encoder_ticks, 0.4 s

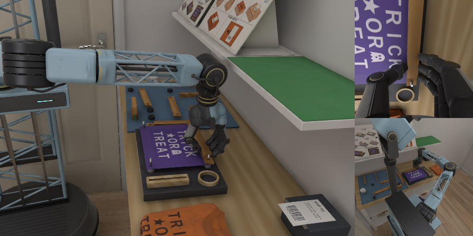R joints -13 77 81 79 -69 78 8, 538 639 75, -11 10 -99, 16 98 9, 24, tips 0 -27 176, 30 18 177, 0 21 177, -30 21 178. Torso joints 466. Base. Camera 1330 225 621, -83 32 -45, 34 94 4
1901,2929,2969,2945,1259,2933,2140,24,0,-27,176,30,18,177,0,21,177,-30,21,178,466,0,0,2048

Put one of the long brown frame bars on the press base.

1897,2928,2966,2943,1256,2927,2143,9,0,-8,169,30,18,178,0,15,175,-30,13,175,466,0,0,2048
